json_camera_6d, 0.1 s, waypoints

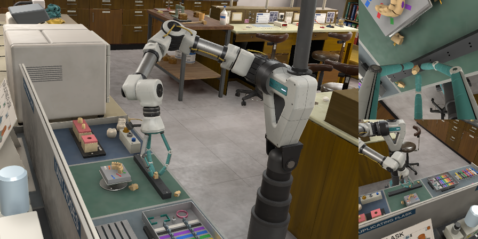R -86 187 1460, 5 99 16, 57 -15 81, 21, tips 0 -19 199, 12 7 199, -16 10 199. Base. Camera 784, 8 -92 -39
{"arm": {"position": [-0.086, 0.187, 1.460], "rotation": [-0.821, -0.052, 0.568, 0.569, -0.154, 0.808], "gripper": 0.021, "thumb": [0.000, -0.019, 0.199], "index": [0.012, 0.007, 0.199], "middle": [-0.016, 0.010, 0.199]}, "base": [0.000, 0.000, 0.000]}

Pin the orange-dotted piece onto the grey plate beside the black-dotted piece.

{"arm": {"position": [-0.087, 0.185, 1.461], "rotation": [-0.823, -0.157, 0.546, 0.568, -0.211, 0.795], "gripper": 0.024, "thumb": [0.000, -0.018, 0.199], "index": [0.015, 0.009, 0.199], "middle": [-0.017, 0.010, 0.199]}, "base": [0.000, -0.001, 0.000]}
